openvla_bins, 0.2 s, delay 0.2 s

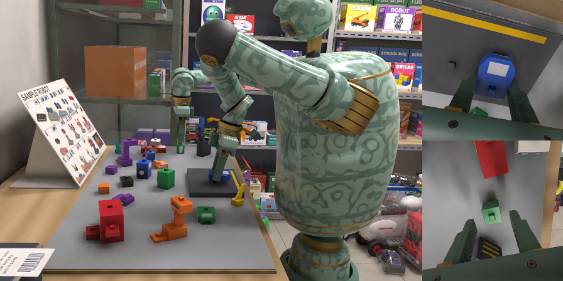R -113 -13 1395, -5 97 25, -19 -26 95, 47. L 14 94 1073, -27 94 23, 10 26 -96, 41. Base. Camera 416, 5 -97 -25

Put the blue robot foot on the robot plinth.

128 128 128 128 128 128 110 128 130 129 128 128 128 73 128 128 128
